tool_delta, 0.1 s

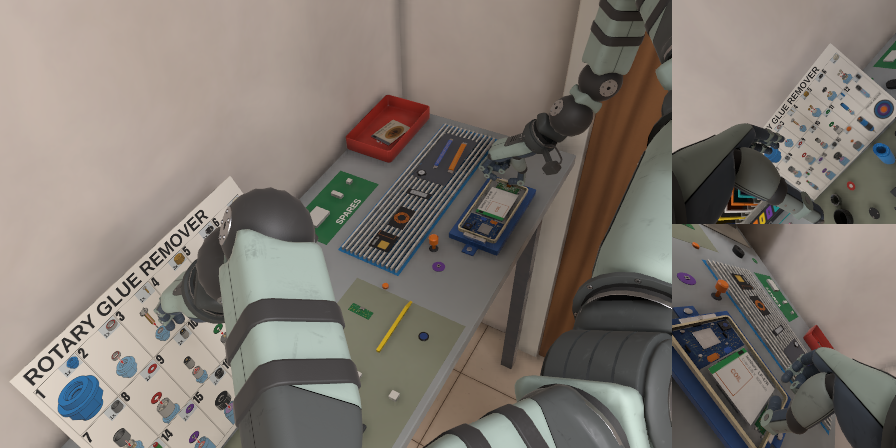R 237 828 894, -3 100 1, -89 -3 46, 12, tips 14 20 91, 15 54 92, 5 37 63, -8 34 55. L -196 549 391, 0 100 0, 84 0 -54, 81, tips 13 10 103, 18 -89 104, 3 -89 105, -11 -90 102. Base. Camera 879, -8 71 70, 99 11 0

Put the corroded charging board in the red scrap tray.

R479491506501499509493t501507500i500498500m500500500r500500500 L500500500500500500500 B500500500
